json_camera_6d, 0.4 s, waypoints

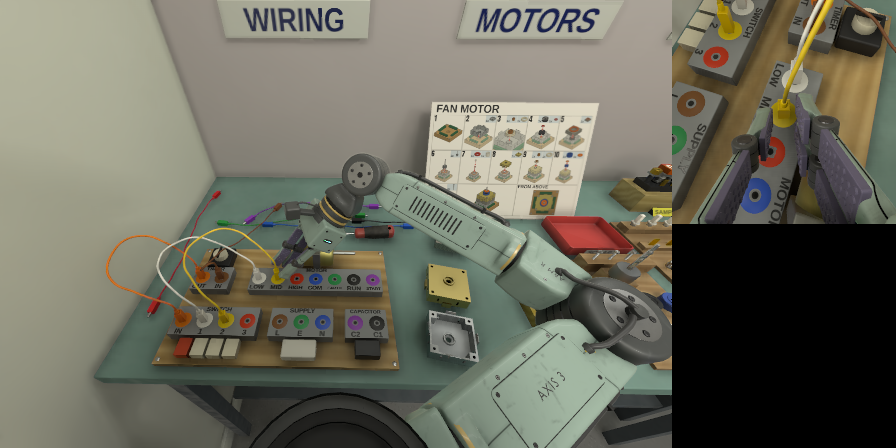R -102 85 542, -63 68 38, -29 -66 69, 19. Base. Camera 504, 0 -73 -69
{"arm": {"position": [-0.102, 0.085, 0.542], "rotation": [-0.721, -0.322, -0.613, -0.294, -0.659, 0.692], "gripper": 0.019}, "base": [0.000, 0.000, 0.000]}

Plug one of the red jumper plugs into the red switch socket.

{"arm": {"position": [-0.083, 0.006, 0.507], "rotation": [-0.765, -0.163, -0.623, -0.385, -0.659, 0.646], "gripper": 0.019}, "base": [0.000, 0.000, 0.000]}
